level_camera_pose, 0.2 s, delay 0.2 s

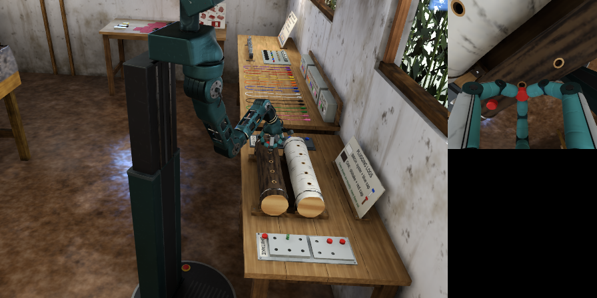R 264 910 1535, 0 100 0, -92 0 -40, 17, tips 0 -17 135, 14 8 135, -15 8 135. Base. Camera 1063, 2 51 86, 100 -5 0
R566728634500600500408500460017t500500500i500500500m500500500 B500500500

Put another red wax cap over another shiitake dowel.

R566728634500600500409500459002t500505497i491494494m509494494
